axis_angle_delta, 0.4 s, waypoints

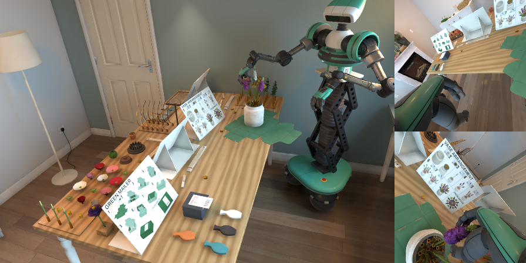R 608 -238 348, -24 3 -97, 72 -66 -19, 40, tips 15 19 124, 24 74 125, 6 75 125, -10 41 64, -22 40 57. L 419 319 325, 0 0 -100, -100 0 0, 28, tips 15 -25 124, 24 -68 126, 6 -69 125, -10 -40 66, -21 -39 60. Base. Camera 1609 1595 1152, -26 -83 -50, -93 35 -9

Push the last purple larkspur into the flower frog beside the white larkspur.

right position: 1.8 -0.4 7.6; gripper: 4.0; thumb: 0.0 -0.1 -0.1; index: 0.0 -0.1 0.0; middle: 0.0 0.0 0.0; ring: 0.0 -0.1 0.1; little: 0.1 0.0 0.2
left position: 0.0 0.0 0.0; rotation: 0.11 0.12 -0.99 0.1; thumb: 0.0 0.0 0.0; index: 0.0 0.0 0.0; middle: 0.0 0.0 0.0; ring: 0.0 -0.1 0.0; little: 0.0 0.0 0.0
base: 0.0 0.0 0.0
